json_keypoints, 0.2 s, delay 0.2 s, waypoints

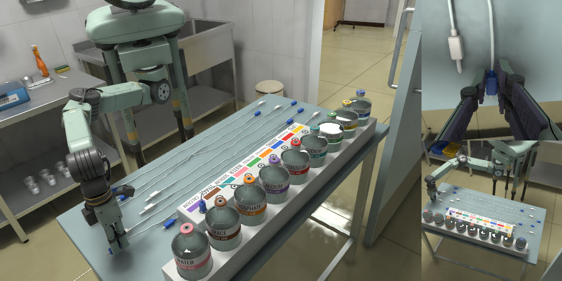R 850 -232 40, 7 0 -100, 92 39 6, 14. Base. Camera 1464 -99 666, -82 21 -53, 31 94 -12
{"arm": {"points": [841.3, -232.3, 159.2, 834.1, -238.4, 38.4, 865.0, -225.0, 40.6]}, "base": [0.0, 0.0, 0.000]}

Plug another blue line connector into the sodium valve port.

{"arm": {"points": [846.3, -232.6, 181.2, 856.9, -220.5, 61.9, 875.4, -213.4, 65.9]}, "base": [-0.3, -0.1, 0.000]}
